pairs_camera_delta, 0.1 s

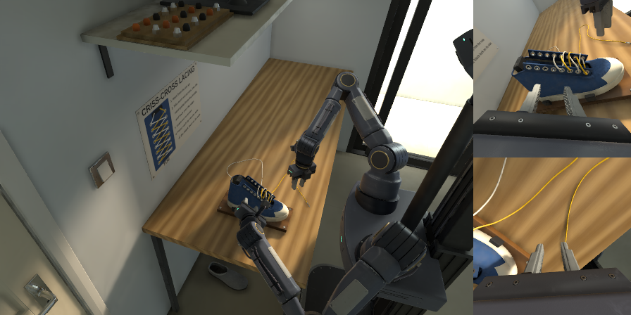R 266 121 1350, -4 74 67, 90 -26 34, 30. L 53 183 1187, 4 -28 96, 77 62 15, 42. Base. Camera 1047, 0 -76 -65

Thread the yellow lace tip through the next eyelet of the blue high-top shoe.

R: position x=+32 y=+10 z=-9 rotation rx=-1.5 ry=+4.8 rz=+2.1 | L: position x=+0 y=+0 z=+0 | base forward=+0 left=+0 turn_left=+0.0
